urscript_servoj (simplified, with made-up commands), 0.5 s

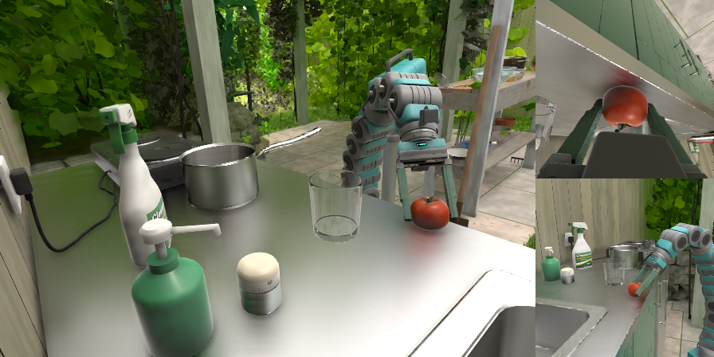R joints -22 4 5 8 -24 31 -161, 610 31 937, 69 -6 -72, 18 98 9, 62. Torso joints 111. Camera 1133 -195 1222, -93 -10 -36, -8 99 -8
servoj([-0.3926, 0.0713, 0.0786, 0.1370, -0.4150, 0.5402, -2.8079])
rq_move(59)
set_torso([0.111])

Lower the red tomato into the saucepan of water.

servoj([-0.4058, 0.0714, 0.0823, 0.1352, -0.4282, 0.5418, -2.8076])
rq_move(65)
set_torso([0.157])
